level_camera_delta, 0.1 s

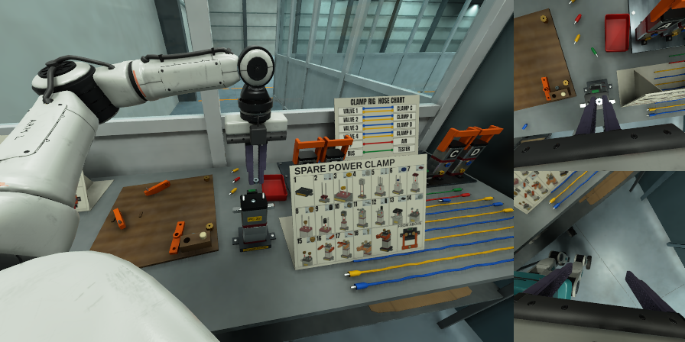R 363 212 -117, 0 100 0, 81 0 -59, 128. L -3 298 376, 0 100 1, 99 0 15, 15. Base. Head 36 36. Camera 540, 0 59 81, 100 0 0

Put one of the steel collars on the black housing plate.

R500500500 L520507484499500500485 B500500500 E500500
